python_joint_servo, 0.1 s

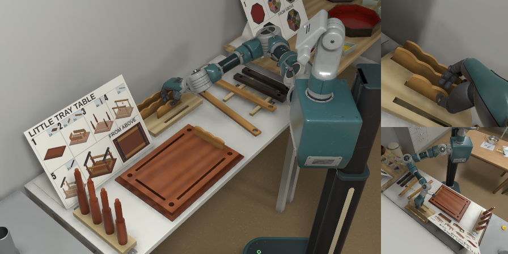R joints 43 78 -61 114 22 -71 90, 516 -420 69, 18 -16 -97, 74 -62 24, 17, tips 15 32 124, 24 65 125, 6 63 125, -10 40 65, -21 39 59. Torso joints 623. Base. Camera 414 1136 1308, 1 -75 -66, -100 -2 1
arm.servo_j([0.748, 1.367, -1.064, 1.991, 0.383, -1.246, 1.571])
arm.gripper.move(0.017)
arm.move_thumb(0.015, 0.032, 0.124)
arm.move_index(0.024, 0.065, 0.125)
arm.move_middle(0.006, 0.063, 0.125)
arm.move_ring(-0.010, 0.040, 0.065)
arm.move_little(-0.021, 0.039, 0.059)
torso.move(0.623)
base.move(0.000, 0.000, 0.000)

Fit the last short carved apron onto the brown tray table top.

arm.servo_j([0.732, 1.354, -1.077, 1.973, 0.359, -1.228, 1.590])
arm.gripper.move(0.007)
arm.move_thumb(0.016, 0.035, 0.123)
arm.move_index(0.023, 0.062, 0.125)
arm.move_middle(0.006, 0.062, 0.124)
arm.move_ring(-0.010, 0.040, 0.063)
arm.move_little(-0.021, 0.039, 0.057)
